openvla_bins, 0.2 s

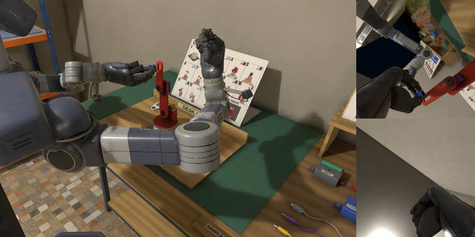R 70 -227 709, -50 -46 -73, 32 -89 34, 0, tips 21 45 81, 18 48 125, 6 43 74, -10 40 66, -22 39 60. L -98 -161 887, 82 -38 42, -56 -49 67, 7, tips 15 -35 124, 23 -57 126, 6 -58 125, -10 -43 56, -22 -41 51. Base. Camera 657, 3 -84 -55

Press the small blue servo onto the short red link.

106 124 162 99 149 101 0 128 128 128 128 128 128 128 128 128 128 128 128 128 128 128 128 128 128 128 128 128 0 128 128 128 128 128 128 128 128 128 128 128 128 128 128 128 128 128 128
